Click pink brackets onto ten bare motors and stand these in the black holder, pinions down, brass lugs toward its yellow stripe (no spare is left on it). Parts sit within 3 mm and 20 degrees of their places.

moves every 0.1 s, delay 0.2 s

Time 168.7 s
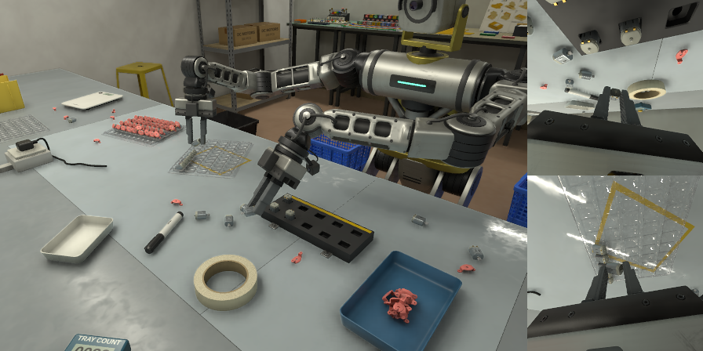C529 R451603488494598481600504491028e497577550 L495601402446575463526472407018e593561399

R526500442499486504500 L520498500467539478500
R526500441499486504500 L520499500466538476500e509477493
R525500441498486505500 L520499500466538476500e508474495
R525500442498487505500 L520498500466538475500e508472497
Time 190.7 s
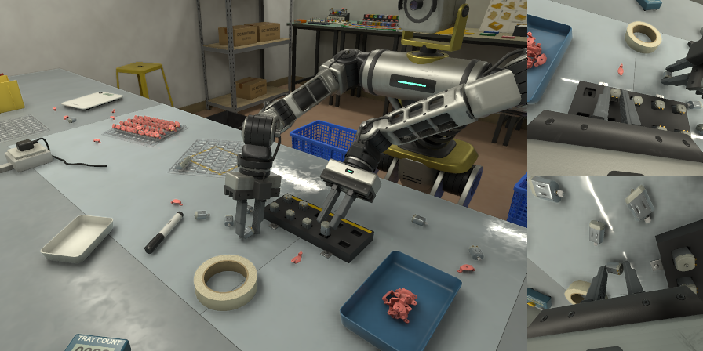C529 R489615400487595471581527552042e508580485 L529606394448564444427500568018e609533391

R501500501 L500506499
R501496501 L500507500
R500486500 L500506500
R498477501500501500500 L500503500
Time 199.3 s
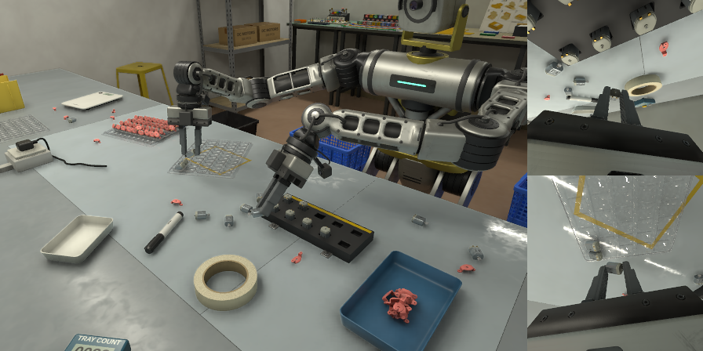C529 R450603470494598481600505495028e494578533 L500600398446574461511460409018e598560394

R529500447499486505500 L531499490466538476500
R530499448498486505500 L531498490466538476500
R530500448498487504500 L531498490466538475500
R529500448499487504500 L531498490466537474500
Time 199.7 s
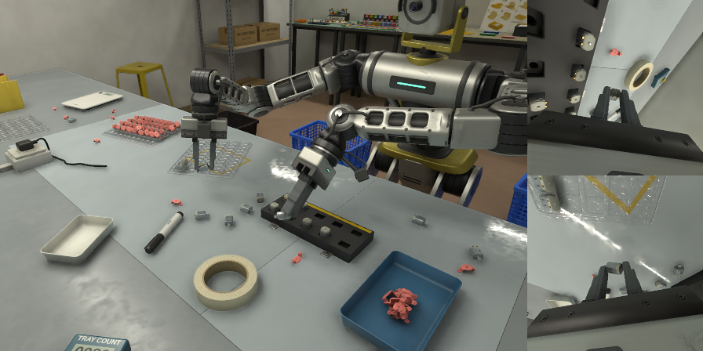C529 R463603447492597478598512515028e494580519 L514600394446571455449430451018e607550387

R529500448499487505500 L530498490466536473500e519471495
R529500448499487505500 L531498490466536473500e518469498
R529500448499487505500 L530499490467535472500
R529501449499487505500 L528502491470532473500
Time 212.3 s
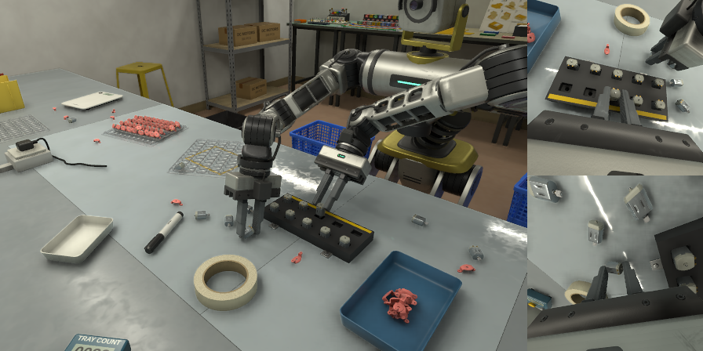C529 R489615400487595471582527551028e508581485 L529606410451568446427500568018e601533396

R501503501 L499503500
R501502501 L500505500
R501500501 L500506500
R501496501 L500506500
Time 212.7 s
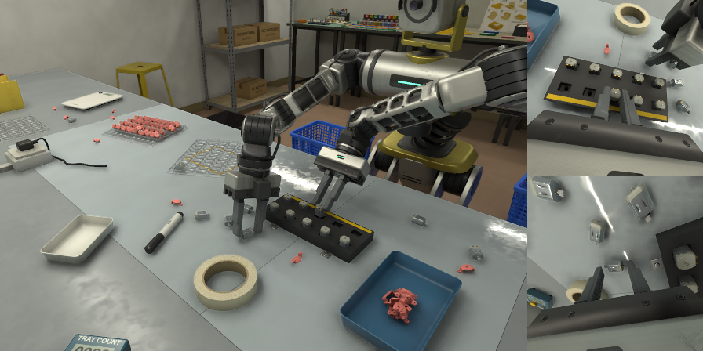C529 R489615400487595470582527551042e508580485 L529607410451568446427500568018e601533396

R500485501 L500505500
R498475502 L500503500
R493474511501503499500
R486478522501506497497 L500501500
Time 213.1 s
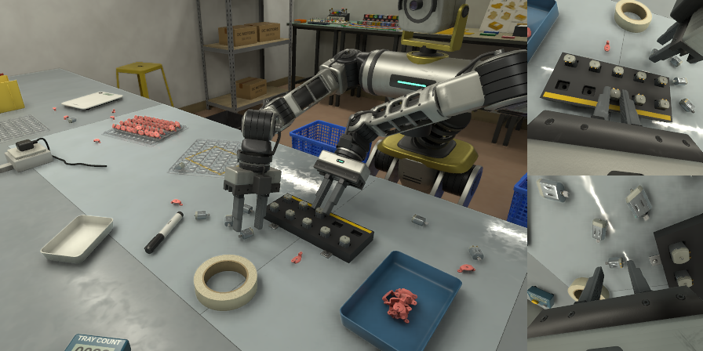C529 R489609400487595471582527551043e507578485 L529609410451568446427500568018e600535396

R476486535500510496500
R469494545500513495500
R465500551501515494500
R465501552501515493500e487507536
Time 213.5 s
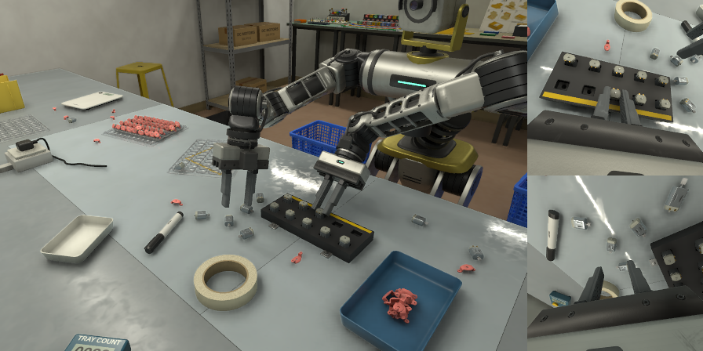C529 R480603414488596473589522539040e501577495 L529609410451568446427500568018e600535396

R465500552501515494500e489505535
R465500553502515495500e491503534
R465500553502515495500e492499533
R465500552501515494500
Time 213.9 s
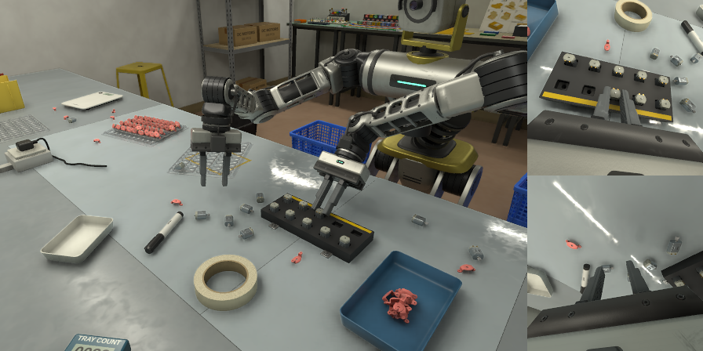C529 R465603437491597477597513518040e496579510 L529609410451568446427500568018e600535396

R465500552501515495500
R465500552502515495500
R465500551502515495500
R466502549502514496500
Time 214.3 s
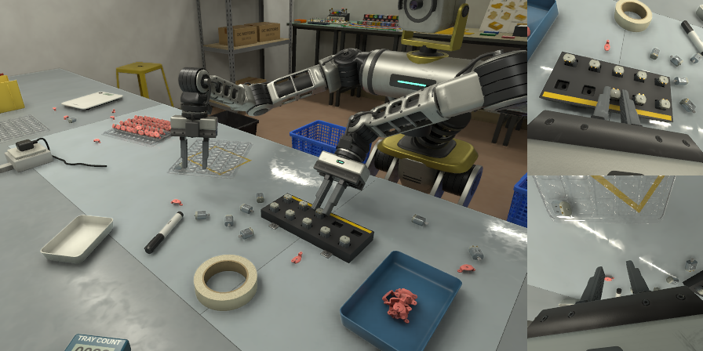C529 R450603459494598480600505496040e493577523 L529609410451568446427500568018e600535396

R473507540502511497500
R482512528501508498500
R490514514501504499500
R496512505
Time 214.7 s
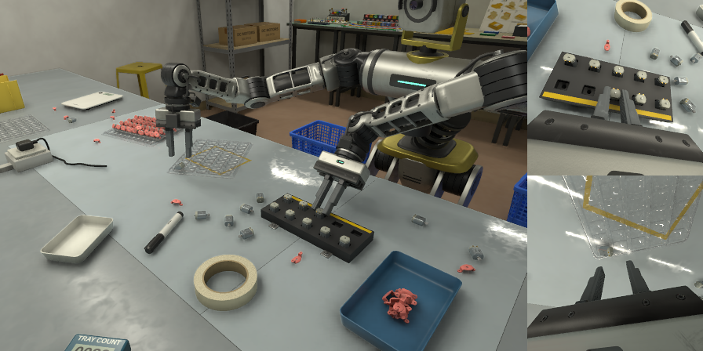C529 R438605476496598483598500480040e493575530 L529609410451568446427500568018e600535396

R500507500
hold
R500500500500501500500
hold
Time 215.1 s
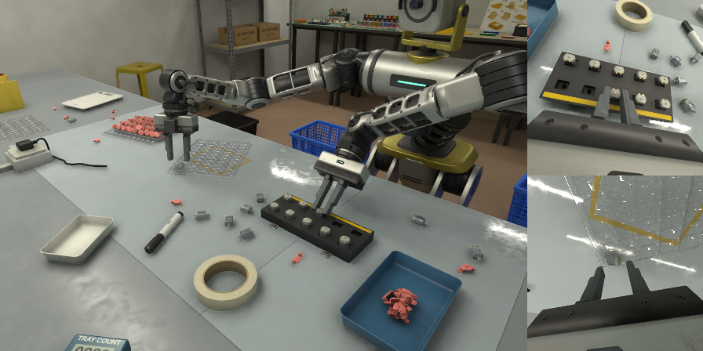C529 R438609478496599483598500478040e493576531 L529609410451568446427500568018e600535396

hold
R500502500 L500500500500500500511
R499505500
R499510501
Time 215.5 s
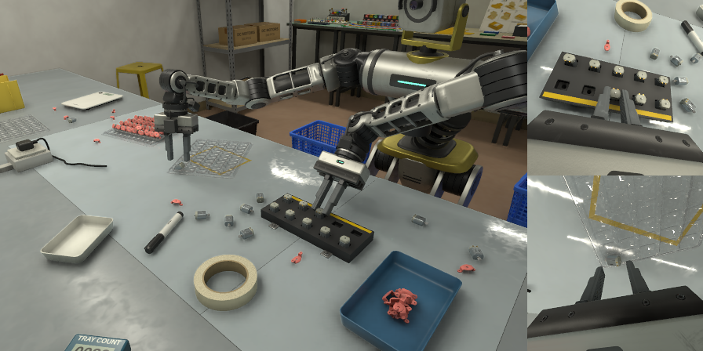C529 R437609478496599483597500478040e493576531 L529609410451568446427500568029e600535396

R500513501 L500499500
R500512501 L500497500
R500509500 L500493500
R500506500 L499486500501499501500
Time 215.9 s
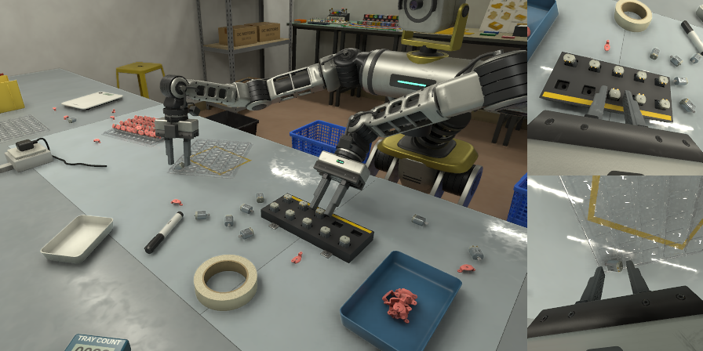C529 R437613478496599483597500478040e493578531 L529609410451568446427500568029e600535396

R500502500500500500461 L497479499504496504505
L491480497511488510500
R500502500 L485486496519478517500
L479494495526469523500
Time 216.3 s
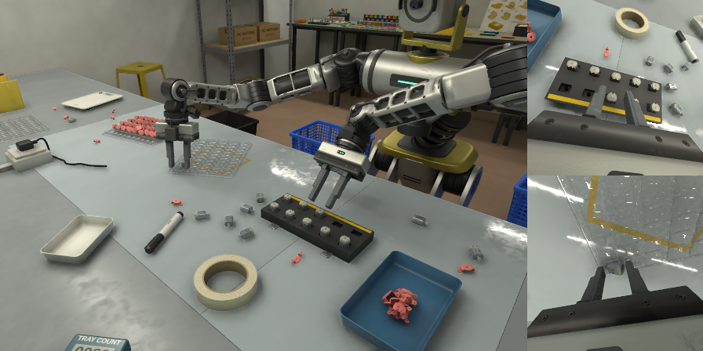C529 R437614478496599483597500478028e494578531 L527601410450569448422490561034e603532395

L476498494530464527500e497523495
L474501494532461529500
L474501494533461528500
L474501494534461527500
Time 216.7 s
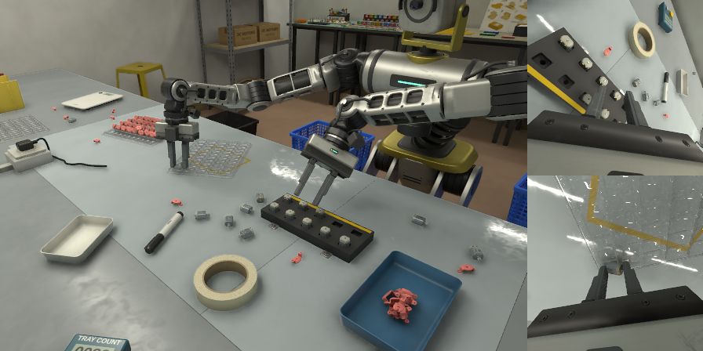C529 R437614478496598483597500478028e493579531 L517600408449571452418444504034e601542393

L474500494534460526500
L474501494534459525500
L474501494533459525500e489523509
L474501494533459524500e489519510
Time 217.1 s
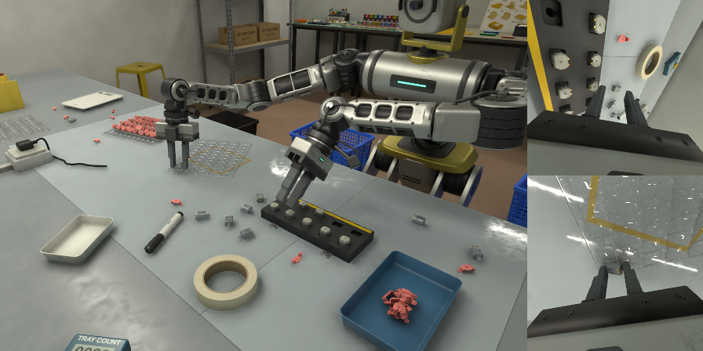C529 R437614478496598483597500478028e493579531 L506600405448574458462436433034e598555393

L474501494534459523500
L476503494533461521500
L479507496529466518500
L485514497520476513500
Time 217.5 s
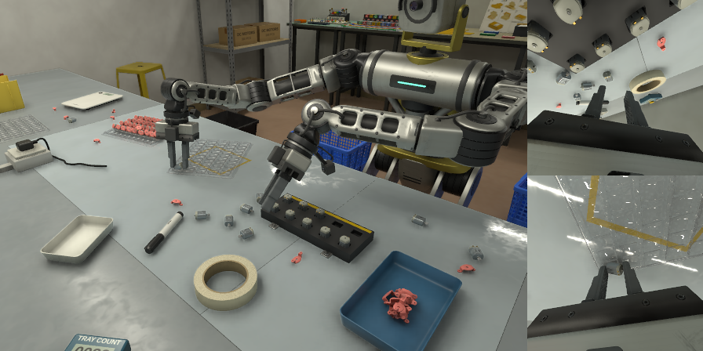C529 R437614478496599483597500478028e493579531 L496601402447576464529476407034e593563399

L491520498511486507500
L496519499504494503500
L499513500
L500507500
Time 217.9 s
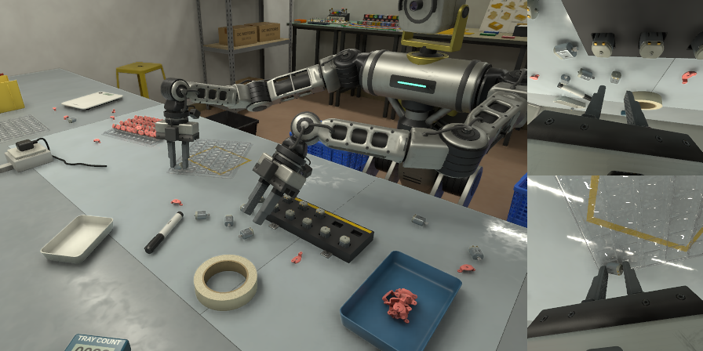C529 R437614478496598483597500478028e493579531 L491608401446577466553500415034e591570402

hold
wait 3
L499502500
L499505500
L499510501
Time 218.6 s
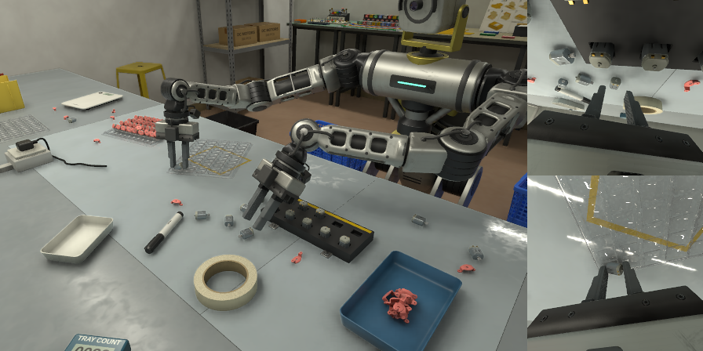C529 R437614478496598483597500478028e493579531 L491610401446577466553500415034e591571402

L498512501
L499512500
L499509499
L500505500
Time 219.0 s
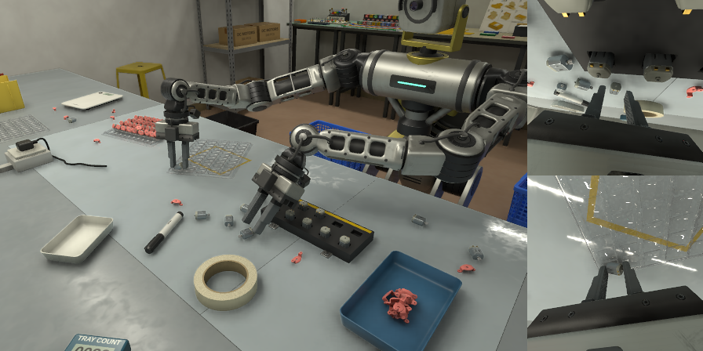C529 R437614478496598483597500478028e493579531 L491614402446577466553500415034e591573403

L500502501501500500500e500496499
L500501500e500497499
hold
hold
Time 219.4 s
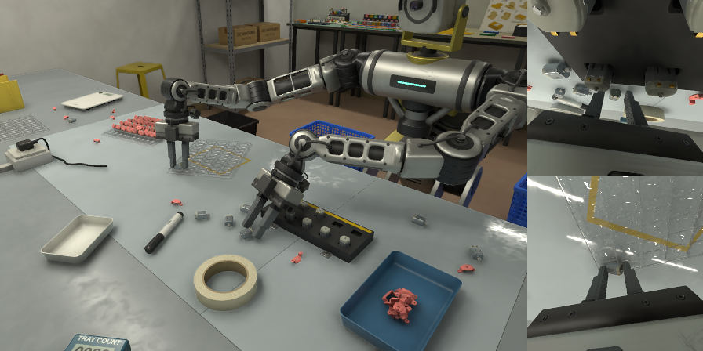C529 R437614478496598483597500478028e493578531 L491615402446577466553500415034e591573403

L500500500500500500466
hold
hold
hold
